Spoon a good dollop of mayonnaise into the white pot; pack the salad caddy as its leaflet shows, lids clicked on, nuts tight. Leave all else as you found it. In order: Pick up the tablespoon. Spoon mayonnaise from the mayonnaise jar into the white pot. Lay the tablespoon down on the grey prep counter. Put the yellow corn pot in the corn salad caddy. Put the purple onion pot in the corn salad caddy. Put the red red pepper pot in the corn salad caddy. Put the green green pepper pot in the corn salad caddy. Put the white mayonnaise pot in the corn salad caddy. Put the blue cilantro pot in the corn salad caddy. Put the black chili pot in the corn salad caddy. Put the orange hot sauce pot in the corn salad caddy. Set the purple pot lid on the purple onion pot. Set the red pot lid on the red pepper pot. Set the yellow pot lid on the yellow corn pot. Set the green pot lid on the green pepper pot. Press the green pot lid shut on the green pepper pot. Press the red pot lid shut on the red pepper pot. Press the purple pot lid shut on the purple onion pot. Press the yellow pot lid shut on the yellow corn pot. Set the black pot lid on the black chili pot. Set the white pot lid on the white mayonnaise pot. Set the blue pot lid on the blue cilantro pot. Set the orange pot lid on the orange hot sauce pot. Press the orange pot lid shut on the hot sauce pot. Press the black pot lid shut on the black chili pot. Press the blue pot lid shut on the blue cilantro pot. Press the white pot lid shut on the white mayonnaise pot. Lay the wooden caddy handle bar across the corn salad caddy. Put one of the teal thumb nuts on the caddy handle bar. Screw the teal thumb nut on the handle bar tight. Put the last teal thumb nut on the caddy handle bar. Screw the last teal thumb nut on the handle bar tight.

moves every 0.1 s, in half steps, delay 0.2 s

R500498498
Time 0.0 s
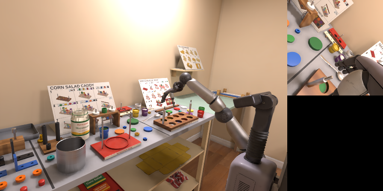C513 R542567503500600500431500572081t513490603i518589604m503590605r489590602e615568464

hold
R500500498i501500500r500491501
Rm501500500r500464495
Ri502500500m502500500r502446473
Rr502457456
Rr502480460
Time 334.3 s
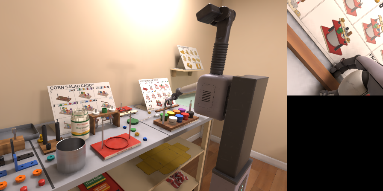C513 R564611622500600500429500571040t513513605i520565606m505565605r492534555e627536556

Rt500506500m500495500
Rt500506500i500494500m500495500
Rt500505500i500494500m500495500
Rt500505500i500494500m500495500
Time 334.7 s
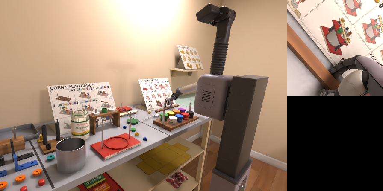C513 R564610622500600500429500571030t513518605i520560606m505561605r492534555e627536556

Rt500505500i500494500m500495500
Rt500505500i499494500m500495500
Rt500500499i499499500m500495500
Rt500506498i499496499m500498499
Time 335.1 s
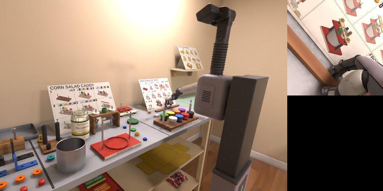C513 R564610622500600500429500571022t513521605i521555606m505556605r492534555e627536556

Rt501518495i499491497m500494497r500500498
Rt503528490i498487495m499490495
Rt503529488i498485494m499488494r500500497
R500492498m499487494
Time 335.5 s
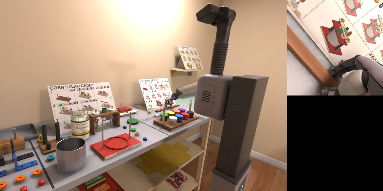C513 R564610622500600500429500571019t513522604i520554606m505554605r492534554e627536556

R500472498t503528489i498484495r500500498
R500442498r500500498e520484498
R500406498r500500498
R500378498
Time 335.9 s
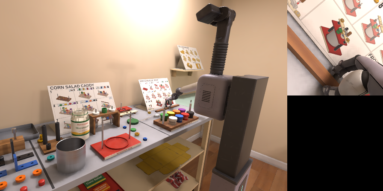C513 R564609622501600500429500571018t513523604i520554606m504554605r492534552e628535556

R500360496r500500498
R500354494500498500500
R502356486500488500500
R500366476500478500500r500501499
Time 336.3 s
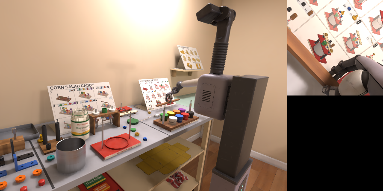C513 R564590622500600500429500571018t512523604i520554606m504554605r492534549e633528555

R502398466500466500500e524480492
R502434458500458500500e522496494
R504466454500452500500
R502484452500450500500i498484494r500501499
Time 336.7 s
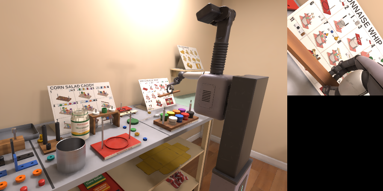C513 R564570618500600500419500559018t512523604i520554606m504554605r492535548e637524554

R502494452500450500500
R502498450498450500500
R502498450500450500500
R504498450500450500500
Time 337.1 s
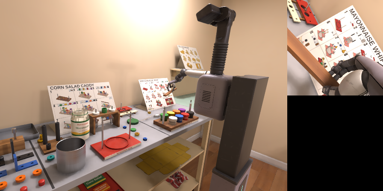C513 R565568611500600500407500538018t512523604i521553606m504554605r492536547e640525553

R504498452500450500500
R502498452500450500500
R502498452500450500500
R502498452500450500500
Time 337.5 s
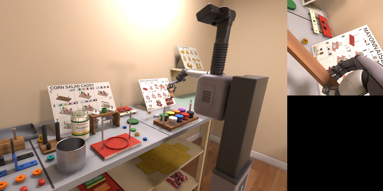C513 R565568604500600500401500511018t512523604i521553606m504554605r492536547e642525552

R502498452498450500500
R502498452498450500500
R502498450500448500500
R502498450500448500500
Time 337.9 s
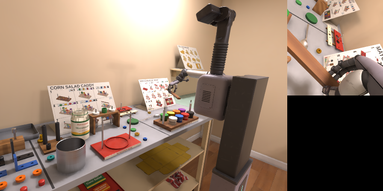C513 R566568596500600500401500483018t512523604i521553606m504554605r492536547e641525552

R504498450500450500500
R504498452500450500500
R504498452500450500500e492510504
R502498452500450500500e490510504
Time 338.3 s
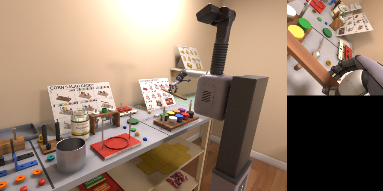C513 R566568589500600500410500456018t512523604i521553606m504554605r492536547e640525553

R502498452500450500500e486506506
R502498452500450500500
R502498450500450500500
R502498450500450498500
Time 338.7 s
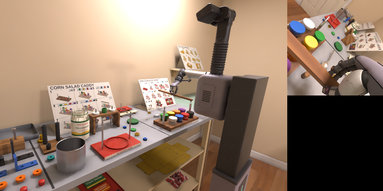C513 R567568581500600500429500430018t512523604i521553606m504554605r492536547e639526553

R502498450500450498500
R504498452500450500500
R502498452500450500500
R502498452500450500500
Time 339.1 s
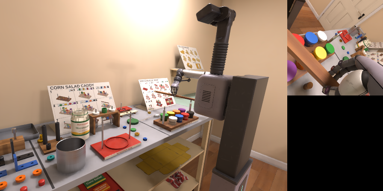C513 R567568574500600500448500415018t512523604i521553606m504554605r492536547e637526554

R502498452500450500500t505528489m500488495r500501500
R504498452500450500500
R504498450500450500500
R502498452500450500500
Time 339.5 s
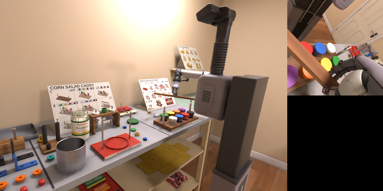C513 R567568566500600500473500404018t513523604i521553606m505554605r492536547e635525554

R502498452500450500500
R502498452500450498500i496483493
R502498450500450498500e482502504
R504498450498450500500e484508504
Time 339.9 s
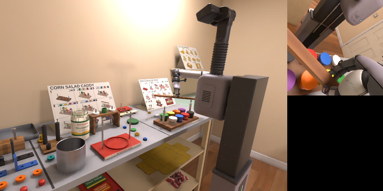C513 R568568558500600500505500400018t513523604i521553606m505554605r492537547e632525555

R504498450498450500500e482506504
R504498452500450500500
R502500452500450500500
R502498452500450500500e478482502
